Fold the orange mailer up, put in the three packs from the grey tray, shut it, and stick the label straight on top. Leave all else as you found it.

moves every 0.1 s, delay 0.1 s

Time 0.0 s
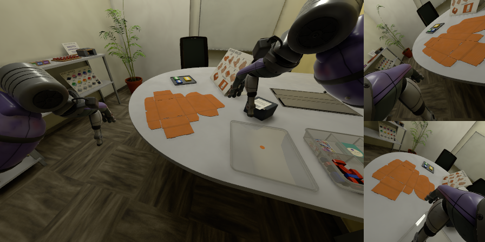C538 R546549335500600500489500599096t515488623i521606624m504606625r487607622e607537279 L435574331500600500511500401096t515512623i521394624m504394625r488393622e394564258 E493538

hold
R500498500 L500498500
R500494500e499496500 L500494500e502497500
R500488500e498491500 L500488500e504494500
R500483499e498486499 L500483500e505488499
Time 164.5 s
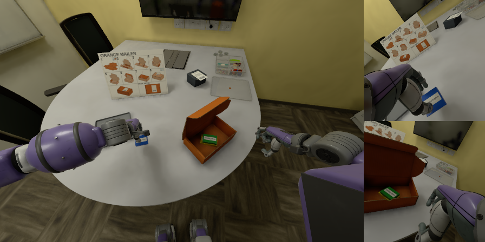C553 R583621309476597500500500600029t516517607i516577607m506543574r490540566e623553219 L455628323500600500520500402031t515475624i523429625m507430624r490457556e395567262 E494552

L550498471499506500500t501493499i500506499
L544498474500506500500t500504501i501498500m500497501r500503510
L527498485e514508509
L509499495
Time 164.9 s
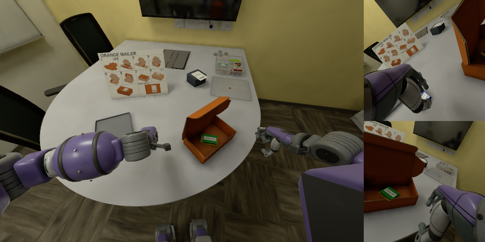C553 R583621309476597500501500600029t516517607i516577607m506543574r490540566e623553219 L472627313500600500512500401030t515475624i524431625m506430625r490460564e402574266 E494552

hold
hold
L491505506500494500500t500506500i500494500m500494500
L482510512500487500500t500512500i500489500m500489500
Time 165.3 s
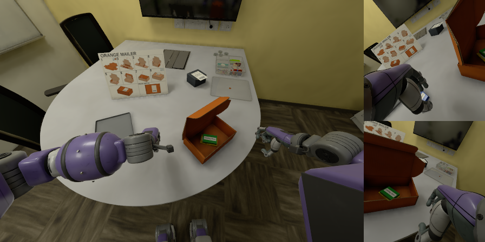C553 R583621310476597500501500600029t516517607i516577607m506543574r490540566e623553219 L472627313500600500513500401034t515477624i524429625m506429625r490460566e403573267 E494552

L477513515500484500500t500516500i500485500m500485500
L476513516500484500500
L477513515500484500500t500506500
L477514515500484500500
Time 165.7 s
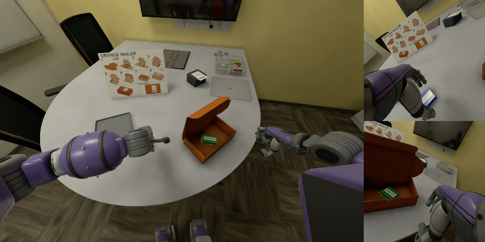C553 R583621310476597500500500600029t516517607i516577607m506543574r490540566e623553219 L462633320500600500537500407066t515494624i524413625m506413625r490460566e403575265 E494552

L477513515500484500500e503502501
L479512514500485500500e503501502
L486508509
L495504503500496500500
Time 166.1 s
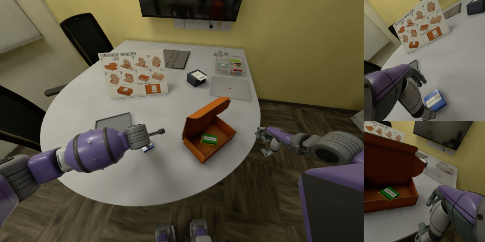C553 R583621310476597500501500600029t516517607i516577607m506543574r490540566e623553219 L454638326500600499554499416066t515494624i524413625m506413625r490460566e404576265 E494552

hold
hold
L500516500i500499500m500499500
L500531499
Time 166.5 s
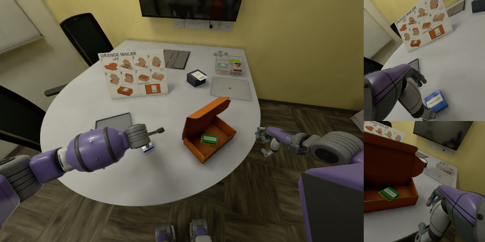C553 R583621310476597500501500600029t516517607i516577607m506543574r490540566e623553219 L453640326500600500555500417067t515494624i524413625m506413625r490460566e404577265 E494552

L500531499
L500520500
L500514500
L500513499
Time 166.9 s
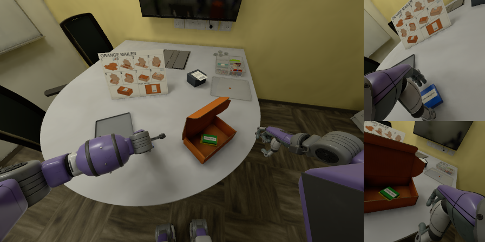C553 R583621310476597500500500600029t516517607i516577607m506543574r490540566e623553219 L454650326500600499555499416067t515494624i524412625m506412625r490460566e407581263 E494552

L499508500
hold
L500500500
Lt500497500i500504500m500503500
Lt500492500i500510500m500508500
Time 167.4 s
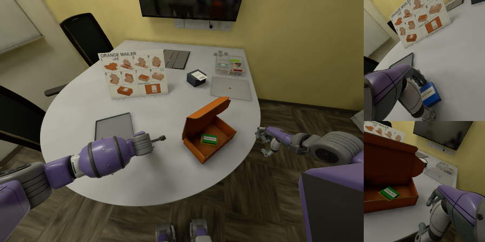C553 R583621310476597500500500600029t516517607i516577607m506543574r490540566e623553219 L453652326500600500555500416066t515493624i524413625m506413625r490460566e407582263 E494552

Lt500488500i500513500m500512500
Lt500489500i500512500m500512500
Lt500491500i500505500m500505500
Lt500500499i499500500m500499500
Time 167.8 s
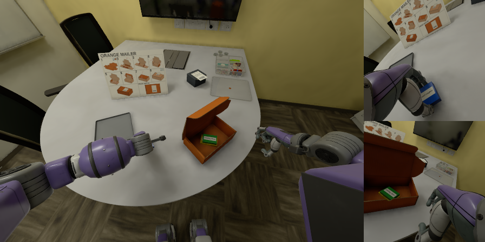C553 R583621310476597500501500600029t516517607i516577607m506543574r490540566e623553219 L453652326500600500555500416047t515485625i524424625m506424625r490460566e407582263 E494552

Lt501495499i499501500m500501499r500500499
Lt501491499i499504500m500504499r500500497
L500499500t501489499i499506499m500505499e499497503
L500490500t501488499i500507499m500507499r500500497
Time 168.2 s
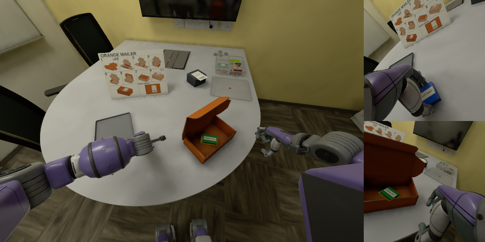C553 R583621310476597500501500600029t516517607i516577607m506543574r490540566e623553219 L453652325500600500555500416046t515484624i524423626m506423625r490460563e407581263 E494552

L500479500i500508499r500500497
L500472500
L500473500i499507499r500499497
L500483501
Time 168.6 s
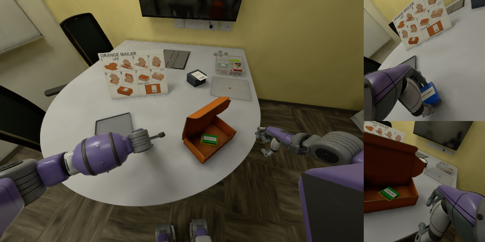C553 R583621310476597500500500600029t516517607i516577607m506543574r490540566e623553219 L454644325500600500555500416046t515485624i524425625m507424625r490460560e405579264 E494552

Li499506499r500499497
L500500500
hold
L501497499r500499499
L505482497500502500500
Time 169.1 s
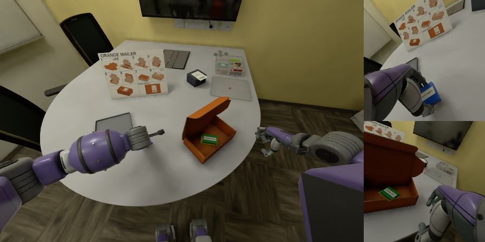C553 R583621310476597500501500600029t516517607i516577607m506543574r490540566e623553219 L453641326500600500555500416046t515485624i524425625m507424625r490459557e404578264 E494552

L512468493500504500500e496490506
L526472485500507500500e503495509
L539485477500511500500e511504509
L547493472500513500500e518510509
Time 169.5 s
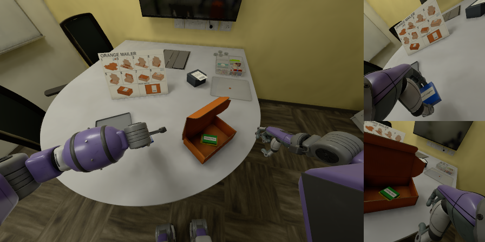C553 R583621309476597500501500600029t516517607i516577607m506543574r490540566e623553219 L461631321500600500549500413046t515485624i524425625m507424625r490458556e405576267 E494552

L548493471500513500500e522511510
L549493471500514500500e525512510
L548494471500514500500e528512510
L548493471500514500500e531512511
